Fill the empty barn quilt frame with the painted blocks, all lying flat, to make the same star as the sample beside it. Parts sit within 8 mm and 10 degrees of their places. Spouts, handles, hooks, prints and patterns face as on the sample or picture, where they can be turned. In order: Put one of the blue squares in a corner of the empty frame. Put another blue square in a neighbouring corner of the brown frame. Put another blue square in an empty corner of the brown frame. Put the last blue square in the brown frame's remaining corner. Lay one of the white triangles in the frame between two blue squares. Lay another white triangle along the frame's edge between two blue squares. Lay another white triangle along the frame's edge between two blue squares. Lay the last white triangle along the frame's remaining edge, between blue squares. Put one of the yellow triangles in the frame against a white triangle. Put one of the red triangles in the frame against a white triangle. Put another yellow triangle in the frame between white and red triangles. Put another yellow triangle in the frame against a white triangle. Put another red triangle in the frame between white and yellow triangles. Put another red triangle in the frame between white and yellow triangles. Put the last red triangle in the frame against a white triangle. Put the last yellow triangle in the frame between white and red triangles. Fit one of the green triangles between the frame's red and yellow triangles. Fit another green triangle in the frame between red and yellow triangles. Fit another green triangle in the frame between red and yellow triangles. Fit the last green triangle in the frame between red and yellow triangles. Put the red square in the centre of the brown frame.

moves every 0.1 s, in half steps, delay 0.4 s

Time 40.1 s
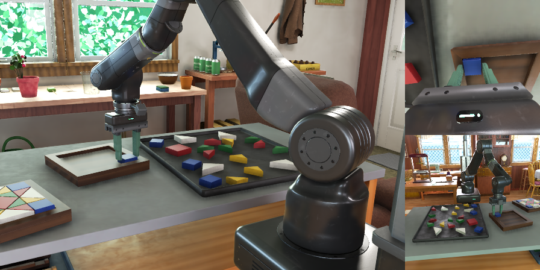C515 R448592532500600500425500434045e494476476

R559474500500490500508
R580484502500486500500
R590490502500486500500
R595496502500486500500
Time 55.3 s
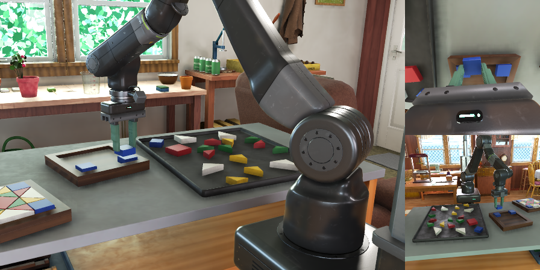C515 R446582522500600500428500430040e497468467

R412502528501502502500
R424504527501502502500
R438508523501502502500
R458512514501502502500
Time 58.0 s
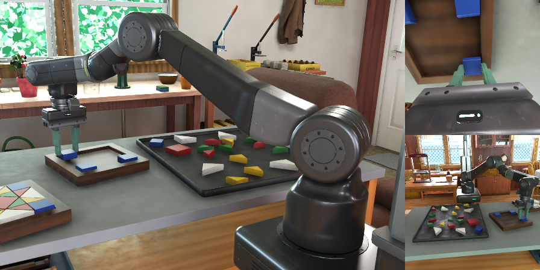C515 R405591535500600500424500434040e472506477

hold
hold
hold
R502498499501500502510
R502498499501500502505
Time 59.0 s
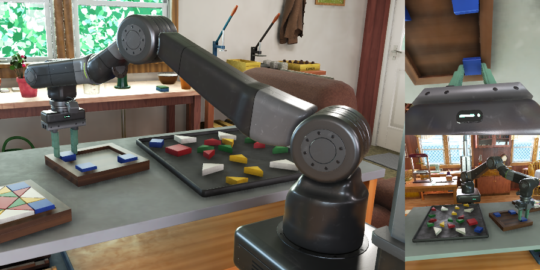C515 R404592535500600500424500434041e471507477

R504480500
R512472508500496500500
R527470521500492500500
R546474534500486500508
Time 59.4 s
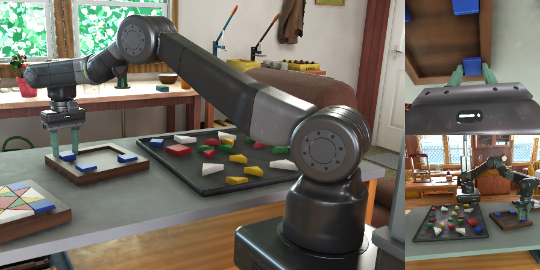C515 R404592535500600500424500434045e471507477

R562482547500480500500
R571492556500478500500
R575496561500478500500
R577498560500476500500
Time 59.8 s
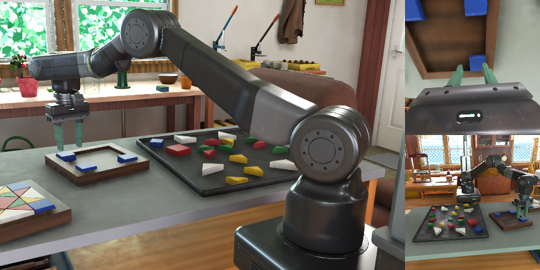C515 R408587538500600500427500431045e473504478

R577496560500476500500
R577496560500478500500
R577498560500478500500
R577498560500478500500
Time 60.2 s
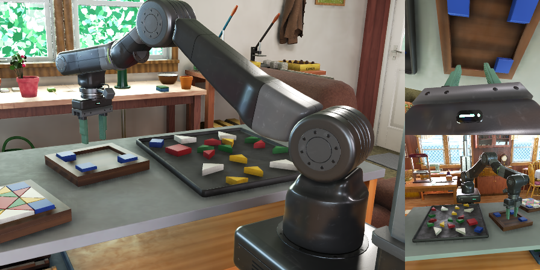C515 R423586551500600500440500420053e481499484

R577498560500478500500
R577500560500478500500
R577502560502478499500
R571504556502476499500
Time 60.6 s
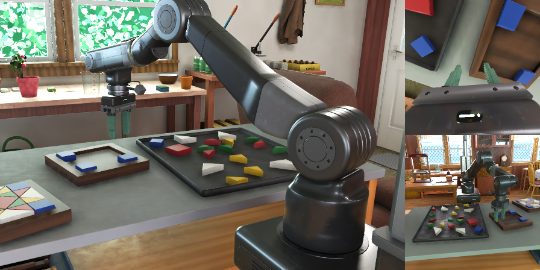C515 R439585565500600500455500411053e489497492

R560510548500476500500
R546516534500480500500
R526516519500484500500
R512514508502488499500
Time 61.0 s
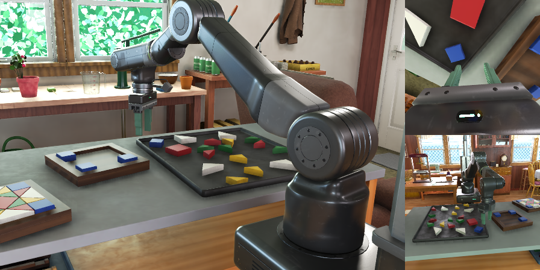C515 R456586578500600500471500404053e497497500

R505508502502492499500
hold
hold
hold
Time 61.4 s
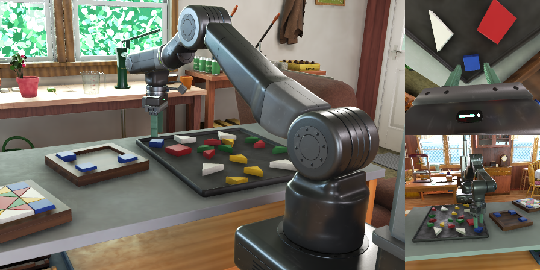C515 R464589585500600499486499401053e501501505

hold
hold
hold
R498498496
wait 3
R501512497
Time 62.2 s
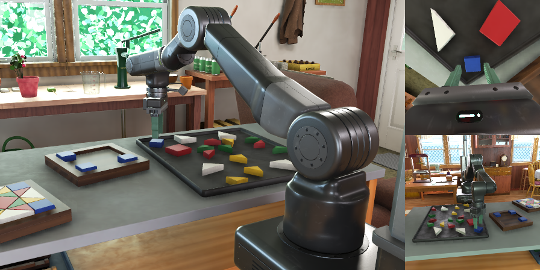C515 R464590586500600500488500401053e501501506

R499524498
R499524498
R502516499
R501510497
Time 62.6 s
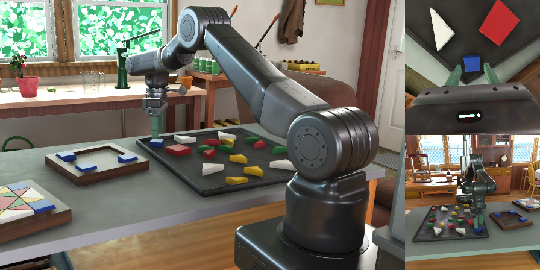C515 R464590585500600500488500401053e501501506

hold
hold
R502498499501500502483
hold
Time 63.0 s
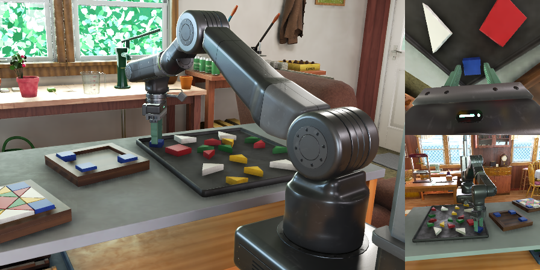C515 R464595585500600500488500401053e500504506

R502498499500500500500
hold
hold
hold
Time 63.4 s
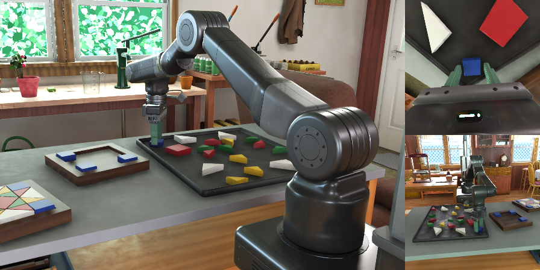C515 R464596585500600500488500401053e500504506

R501498497500500500495
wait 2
R502486499
R501472497500502500500
R498458495500508500500
R488450488500516500500
R471452474500522500500
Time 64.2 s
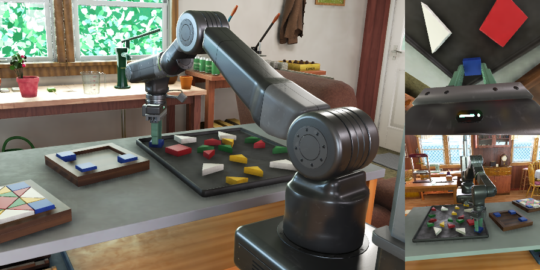C515 R463596585500600500488500401040e500504506

R453462457500528500500
R441476450500530500500
R436488445500530500500
R436496445500530500500
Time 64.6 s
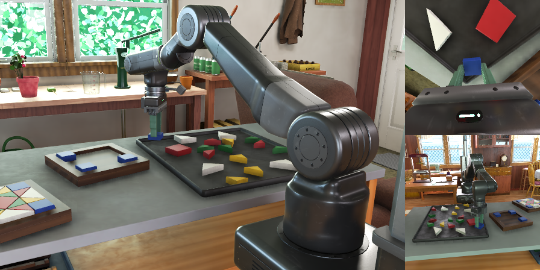C515 R462588584500600500482500402040e500500504

R437498447500530500500
R439500446499530503500
R439500446499530503500
R443504451500528500500
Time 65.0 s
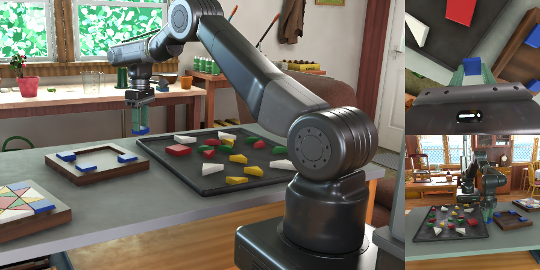C515 R450582574500600500461500408040e495496497

R451510458500528500500
R467514471500526500500
R483514481500522500500
R494510492501512502500
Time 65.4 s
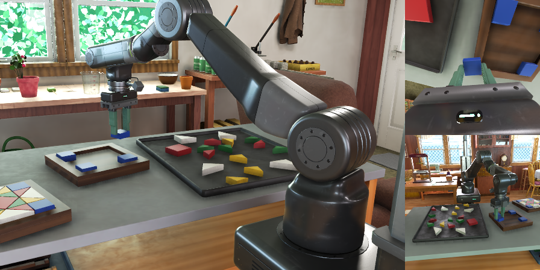C515 R436582562500600500440500420040e489495491

R501504497501504502500
hold
hold
hold
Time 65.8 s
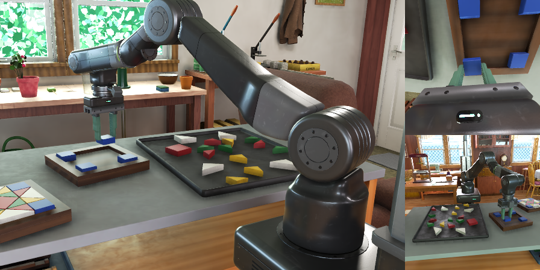C515 R428586555500600500426500433040e484498487

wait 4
R503504501
R503512501
R504518498
R504520498
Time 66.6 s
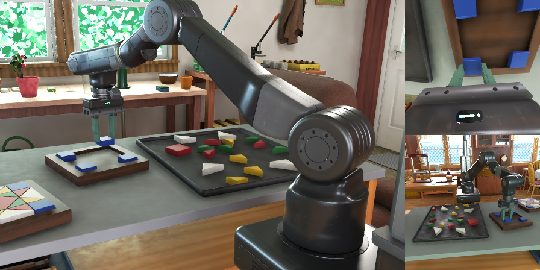C515 R427586555500600500425500434040e484498487

R503516501
R502512504
R502506504
R503502503
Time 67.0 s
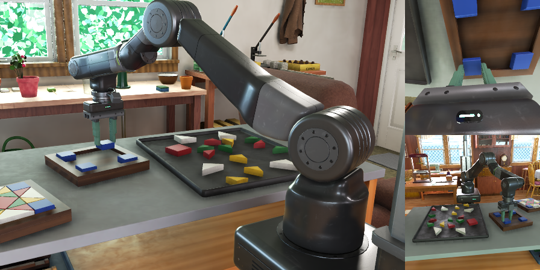C515 R428590555500600500425500434040e483499488

hold
hold
hold
hold
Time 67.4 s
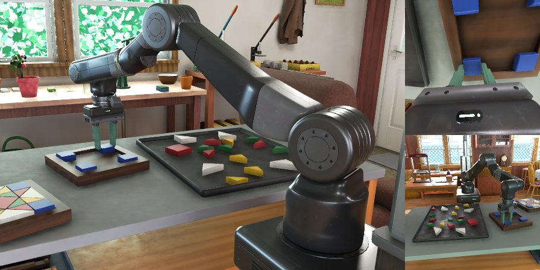C515 R427592556500600500425500434040e483501488

hold
R502498499500500500510
R502498499500500500505
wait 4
R504492498
R504482500
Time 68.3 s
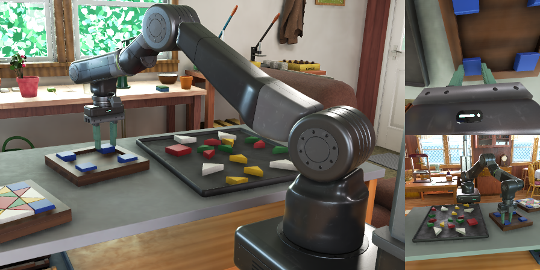C515 R428592556500600500425500434046e483501489

R513472505
R531470515
R552474528500498500508
R569482537
R581492545500496500500
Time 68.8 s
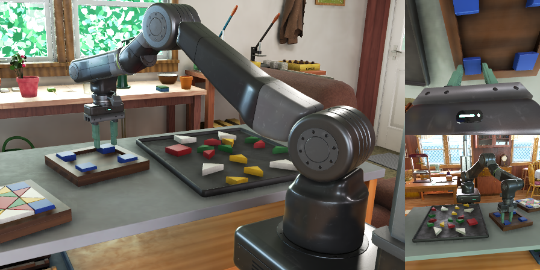C515 R428591556500600500425500434045e483500488

R590496550
R595498552500498500500
R595498552500496500500
R595496552500496500500
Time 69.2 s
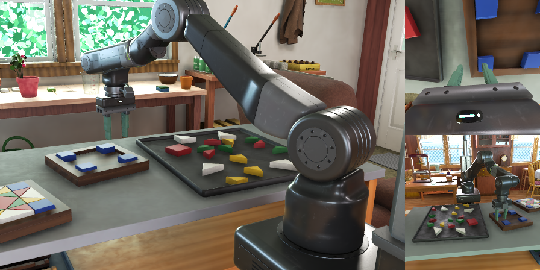C515 R438586562500600500425500433049e489495491

R595498552500496500500
R595498552
R595500552500498500500
R593498553499496498500
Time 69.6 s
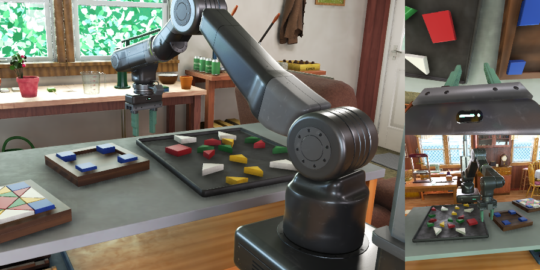C515 R457586574500600500427500431053e499492498

R593498553
R593498553502496499500
R594498550
R594500550500496500500
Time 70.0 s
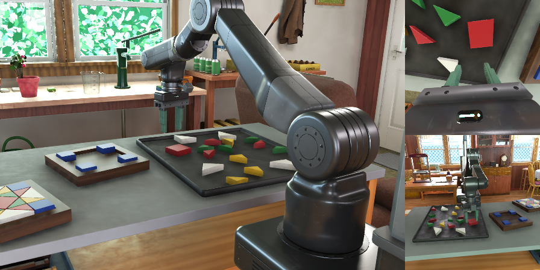C515 R478586586499600500429499430053e509492505

R592502551
R585504548502498499500
R569510537502496499500
R548516525
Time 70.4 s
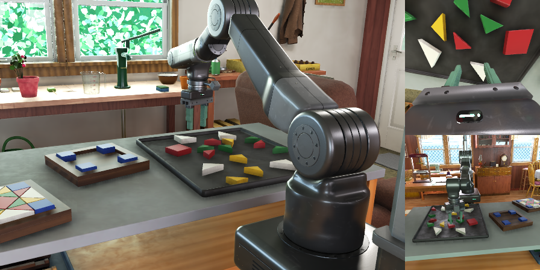C515 R499585598500600500431500428053e519495513

R528518514500498500500
R513514505500498500500
R503506501
R499500498
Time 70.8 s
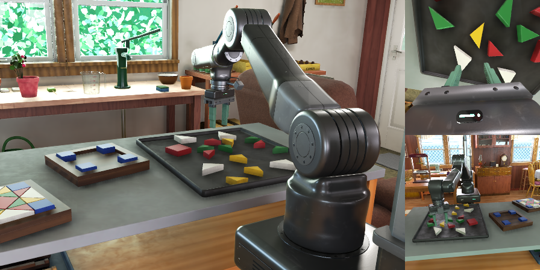C515 R517587608500600500433500426053e528502520

hold
hold
hold
hold
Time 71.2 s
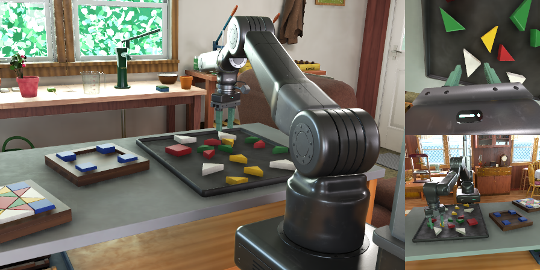C515 R521590611500600500434499425053e530506522

hold
R498498495
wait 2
R499498498
hold
R499500498
R498510496
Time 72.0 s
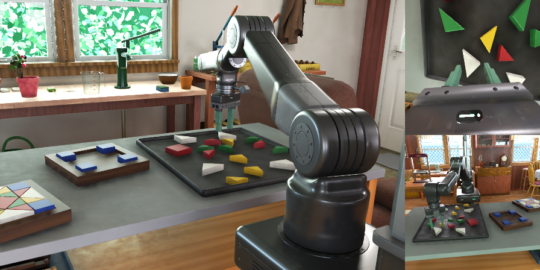C515 R521590610500600500434500425053e530506522

R498522496500498500500
R498524496
R499518498
R499508498
hold
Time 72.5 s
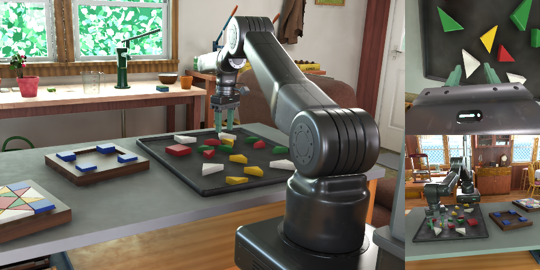C515 R521592610500600500434500425053e530506522

hold
R501498497502500499483
hold
hold
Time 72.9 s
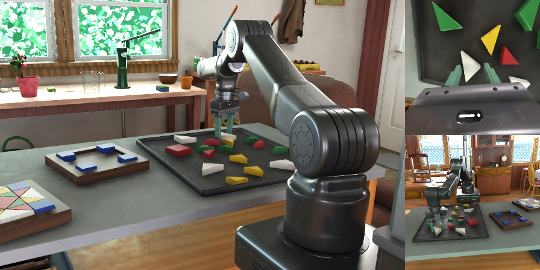C515 R521596610500600499435499424053e530508523

hold
hold
hold
R498498496500500500495
hold
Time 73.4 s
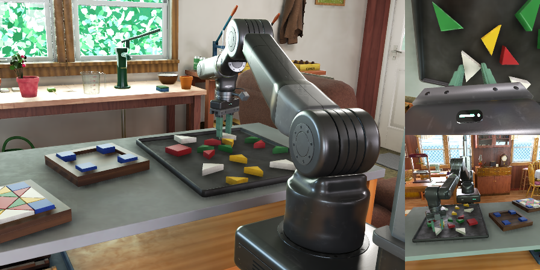C515 R521596610500600500435500424040e529508522

hold
R501498497
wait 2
R499486498
R499474498
R495458493
R487450486
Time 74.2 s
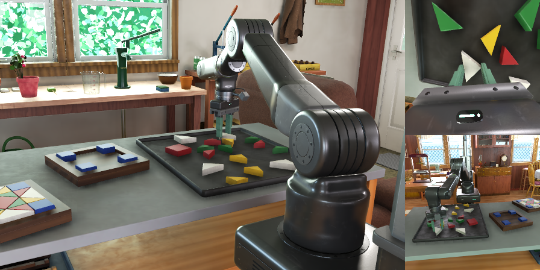C515 R521596610500600500435500424040e529508522

R466450471500498500500
R445460454500496500500
R428474442500496500500
R422488436
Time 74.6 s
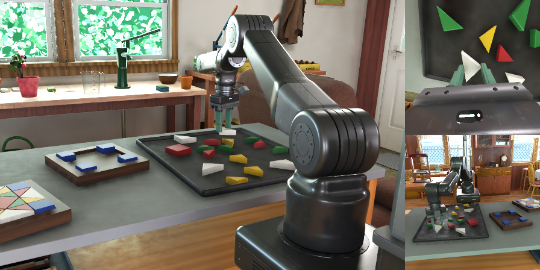C515 R520589610500600500435500424040e530505521

R421496434498498501500
R422498436500496500500
R422498436500496500500
R421498434
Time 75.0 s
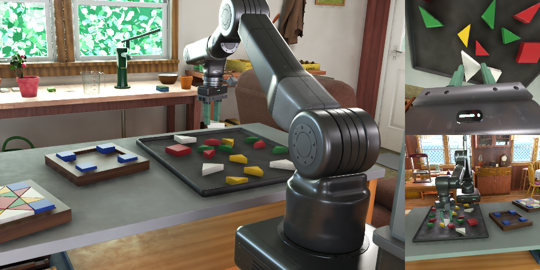C515 R507582600500600500436500423040e525494514

R422498436500498500500
R422498436500496500500
R422498436
R422498436498496501500
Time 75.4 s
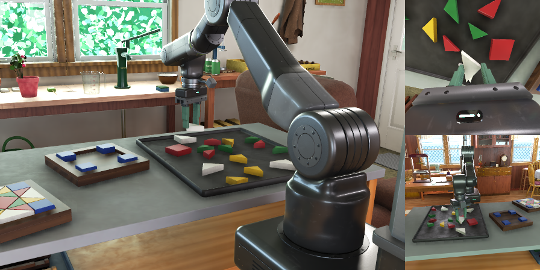C515 R489582586500600500438500421040e516487505

R422498436
R423498435500498500500
R423498435501498502500
R422498436501496502500
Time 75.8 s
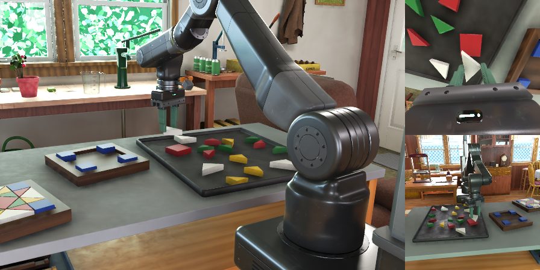C515 R472582572500600500440500420040e508483497

R422500436
R424502437500498500500
R436506445498496501500
R448508457
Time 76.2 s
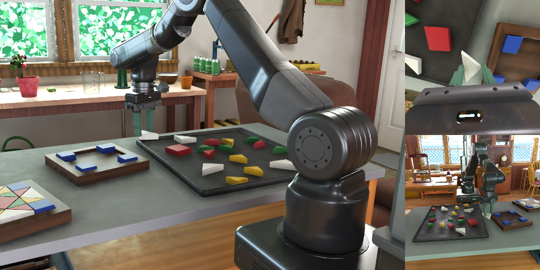C515 R454582558500600500441500419040e500481489

R466512473500498500500
R482516484500498500500
R494510492
R501502497
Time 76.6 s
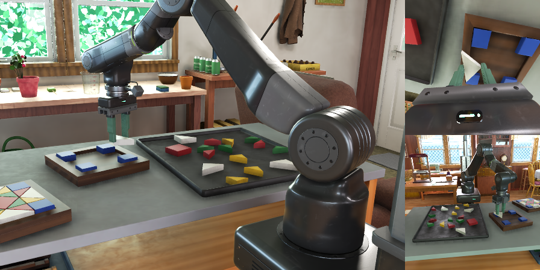C515 R439584545500600500444500417040e492482482

hold
hold
hold
hold
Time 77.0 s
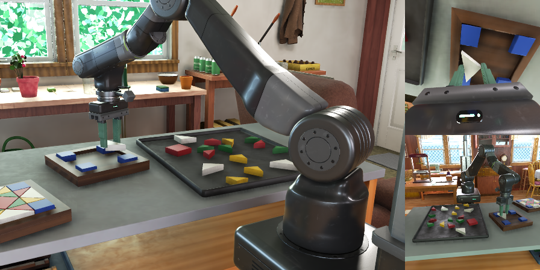C515 R434586542500600500444500417040e488484480

hold
R504498500
hold
R504498500
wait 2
R502502499
